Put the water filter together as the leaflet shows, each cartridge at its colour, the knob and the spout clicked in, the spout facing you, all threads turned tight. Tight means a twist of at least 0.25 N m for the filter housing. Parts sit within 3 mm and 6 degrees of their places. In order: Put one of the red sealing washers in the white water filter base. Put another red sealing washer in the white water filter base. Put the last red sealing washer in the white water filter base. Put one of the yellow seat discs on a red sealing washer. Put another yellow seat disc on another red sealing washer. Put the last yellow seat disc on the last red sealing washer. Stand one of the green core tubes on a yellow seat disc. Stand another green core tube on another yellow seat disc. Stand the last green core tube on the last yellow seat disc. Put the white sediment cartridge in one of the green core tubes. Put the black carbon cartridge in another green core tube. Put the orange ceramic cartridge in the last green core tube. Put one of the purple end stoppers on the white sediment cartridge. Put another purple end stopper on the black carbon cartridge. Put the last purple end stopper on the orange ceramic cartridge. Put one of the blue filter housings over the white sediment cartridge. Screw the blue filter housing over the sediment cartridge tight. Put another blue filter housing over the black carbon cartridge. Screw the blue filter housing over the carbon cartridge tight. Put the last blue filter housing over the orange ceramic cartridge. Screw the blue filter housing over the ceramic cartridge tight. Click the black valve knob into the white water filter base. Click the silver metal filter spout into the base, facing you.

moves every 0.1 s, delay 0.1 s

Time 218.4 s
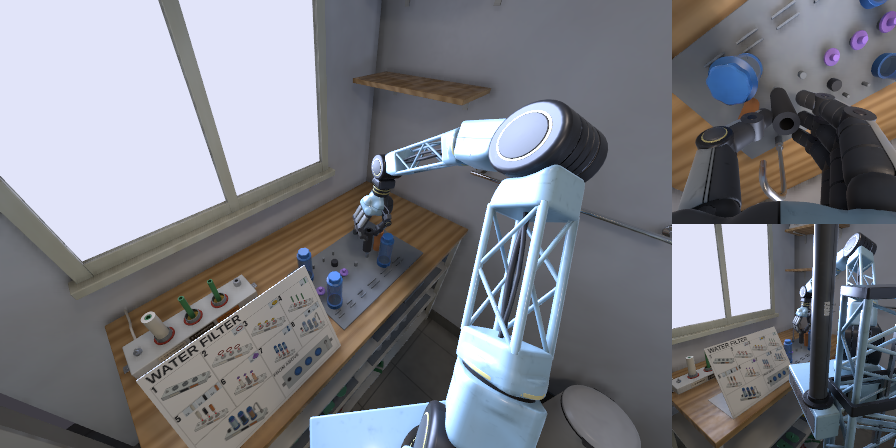C541 R531668435487599498403486482031t500473675i530523677m500527678r470524678e579545343

R472467487500498500500
R463459483500497500500
R455455479500497500500
R451457477500497500500
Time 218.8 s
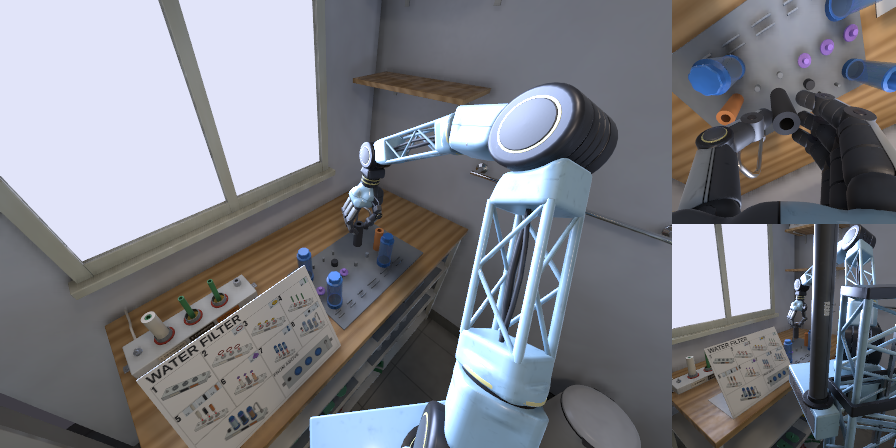C541 R519654429487599498403487478031t500473675i530523677m500527678r470524678e573538337

R448461476500496500500
R445468475500496500500e480487488
R442474474499496500500
R441482473499496500500
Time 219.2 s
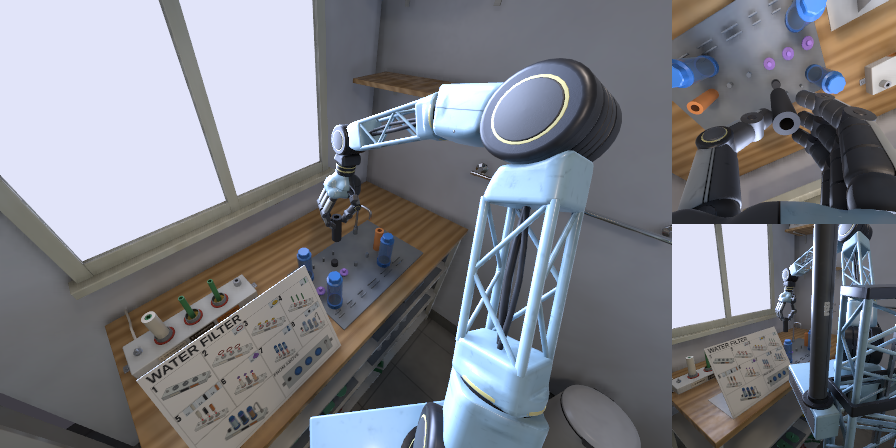C541 R494638418488599497405487472031t500473675i530523677m500527678r470524678e562530330

R438487472499496501500
R437493470500496501500
R437496471500495501500
R437499471500495500500
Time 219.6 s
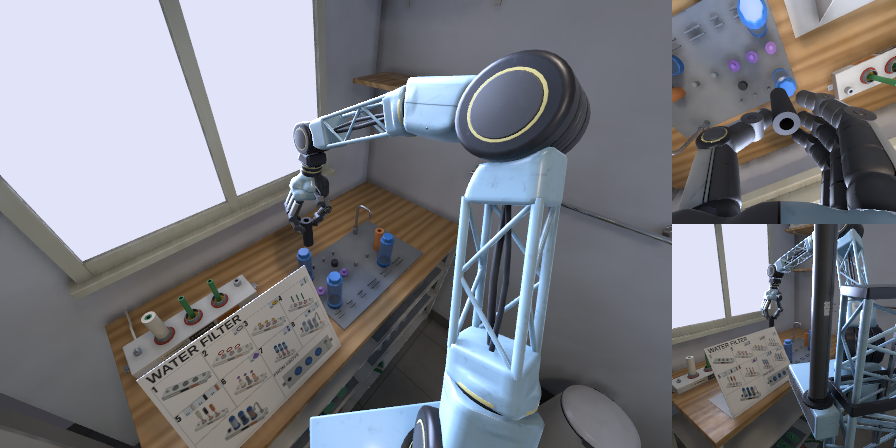C541 R469635407488599496407487467031t500473675i530523677m500527678r470524678e551528329

R436500471500495500500
R436500471500496501500
R437500471500496501500
R437500471500496501500
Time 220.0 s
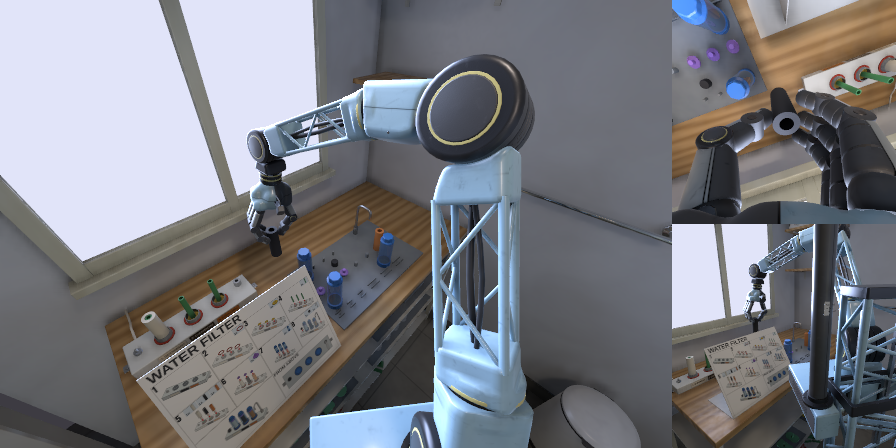C541 R446635397488599496409487462031t500473675i530523677m500527678r470524678e542530332

R437500470500495501500e467512511
R436501470500495501500e466513511
R437501471500495501500e462514510
R437502471500496501500e459515508
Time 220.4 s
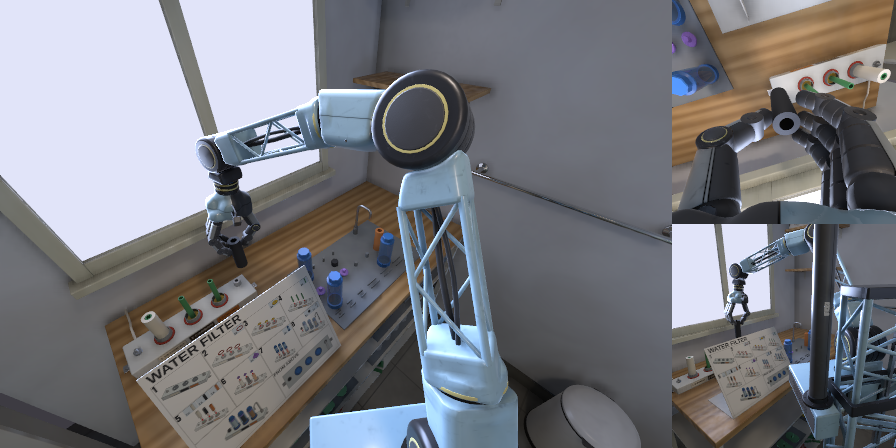C541 R420635385488599495411487456031t500473675i530523677m500527678r470524678e527534336

R437504471500496501500
R438505471500496501500
R439506472500496501500
R447508475501496501500
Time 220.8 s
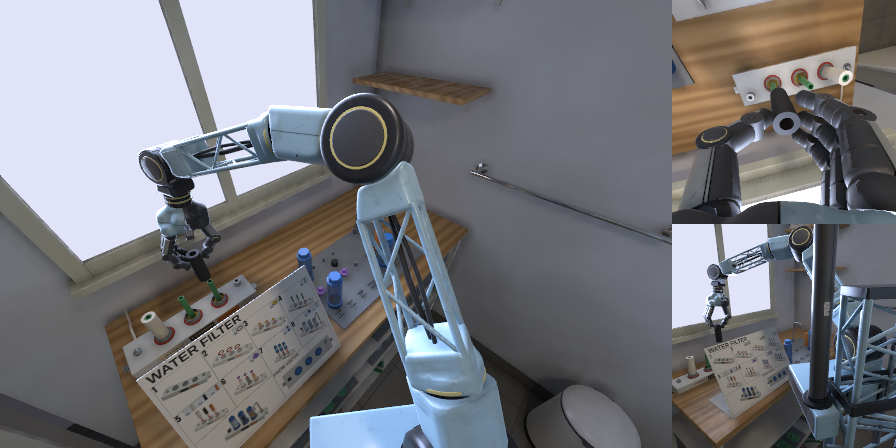C541 R391637373488599493414486450031t500473675i530523677m500527678r470524678e505543339

R457510480501497501500
R472509486500498501500
R484507493
R494503498
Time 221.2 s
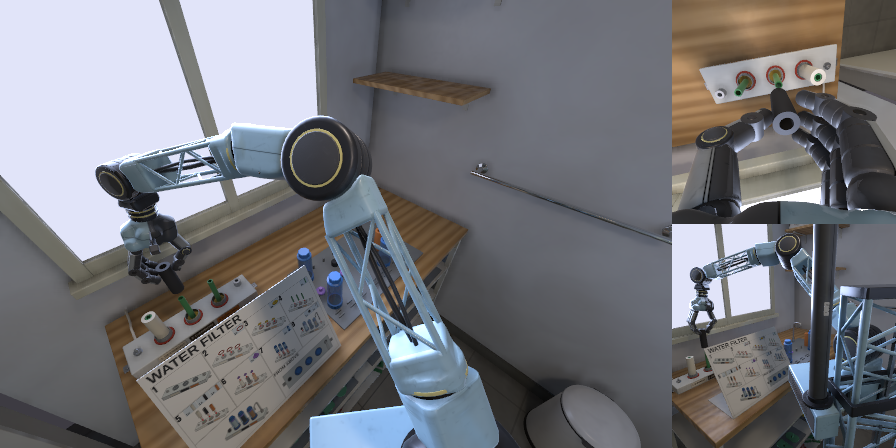C541 R378640367488599493416486447031t500473675i530523677m500527678r470524678e495548339

R499501499
hold
hold
R507503494
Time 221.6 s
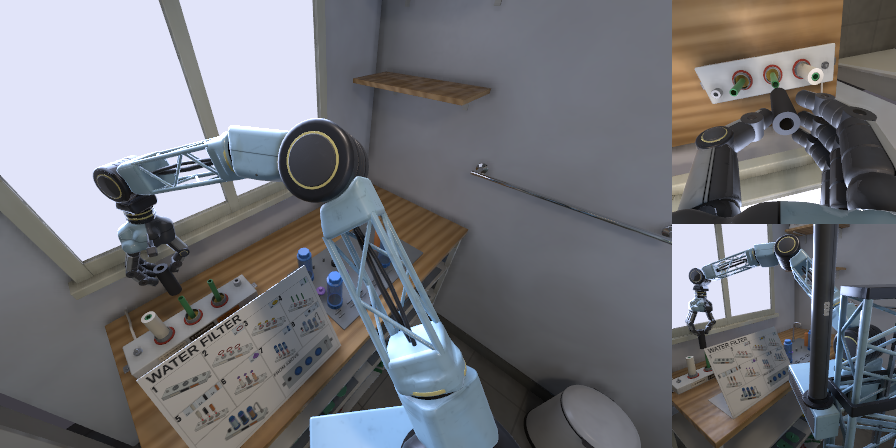C541 R377641366488599493416486447031t500473675i530523677m500527678r470524678e494549339

R514506488501499500500
R513507489
R507505495
R501507500
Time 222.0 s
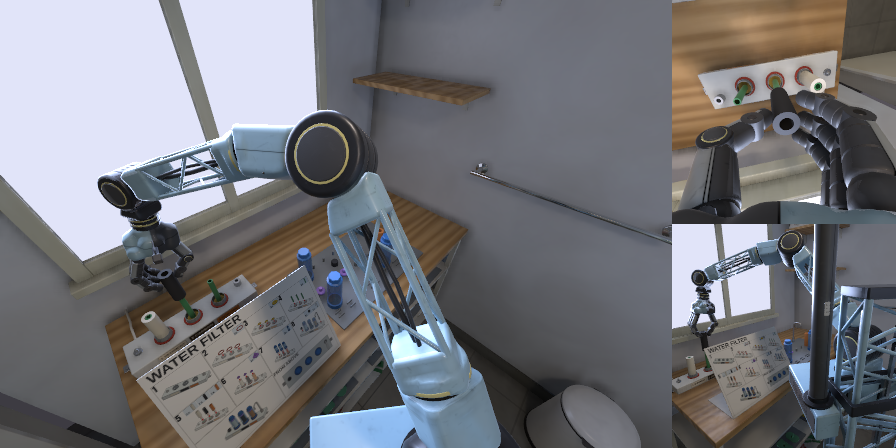C540 R381643363487599494417486447031t500473675i530523677m500527678r470524678e497546338

R499507501
R499506501
R499505501
R499506501
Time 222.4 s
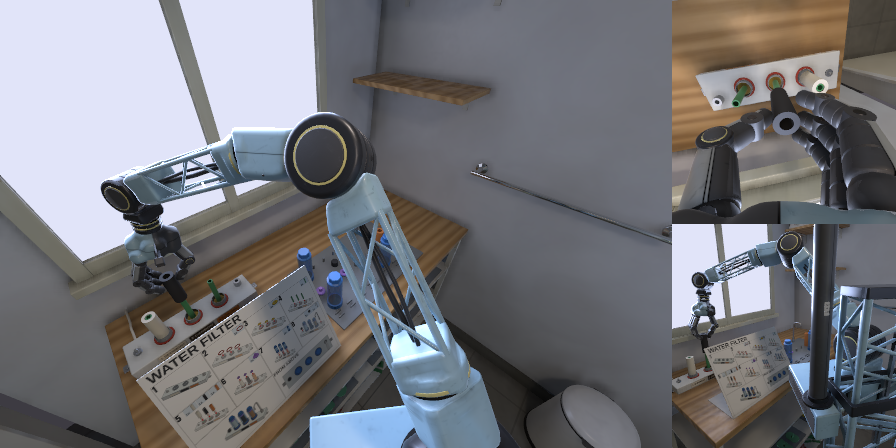C541 R381646363488599494417486447031t500473675i530523677m500527678r470524678e497547338

R500505500
R500504500
R500501500
hold
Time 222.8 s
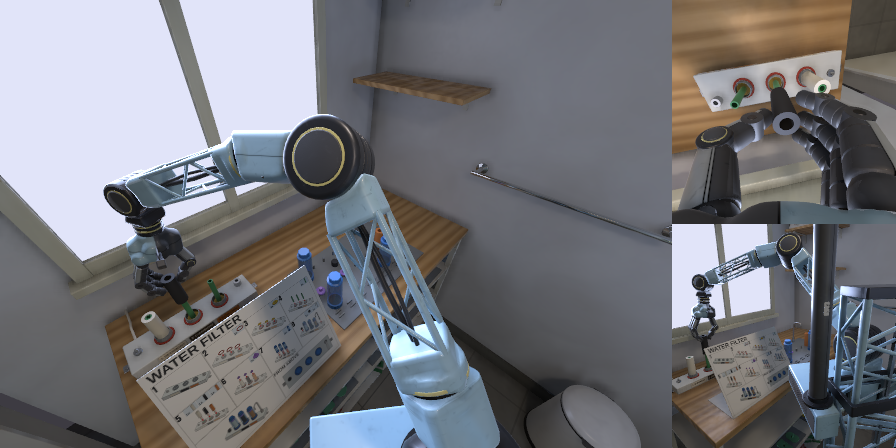C541 R381648363488599494417486447031t500473675i530523677m500527678r470524678e496548339

hold
hold
R500500500
R500506500
R501514499
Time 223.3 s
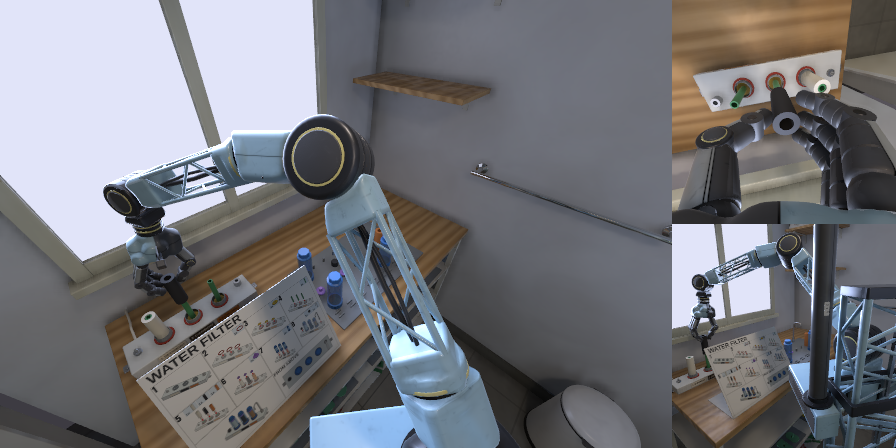C541 R380649363488599494417486447031t500473675i530523677m500527678r470524678e496548339

R501524499e498508508
R501531500
R501535500
R501534499
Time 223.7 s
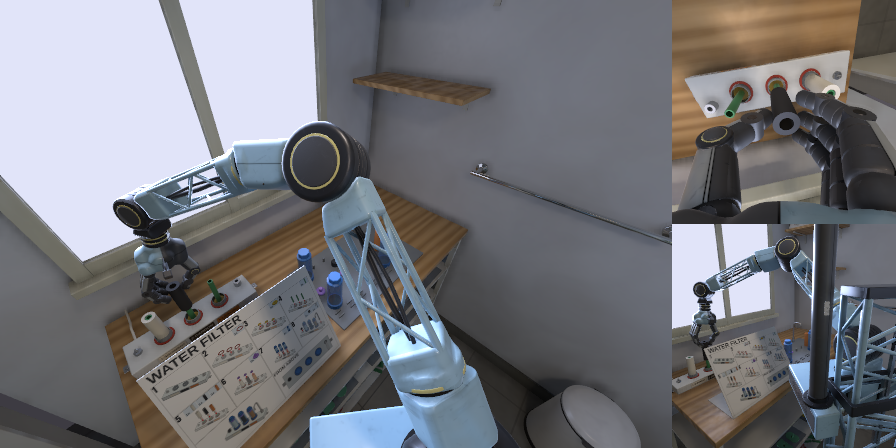C541 R381661363488599494417486447031t500473675i530523677m500527678r470524678e494552342

R501529499
R501524501
R501516500
R500509499
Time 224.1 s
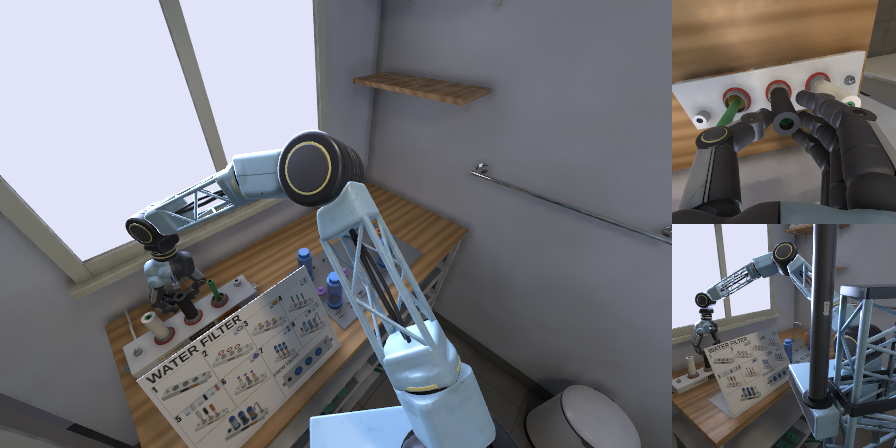C541 R381670363488599494417486447031t500473675i530523677m500527678r470524678e492555344

hold
hold
hold
hold
hold
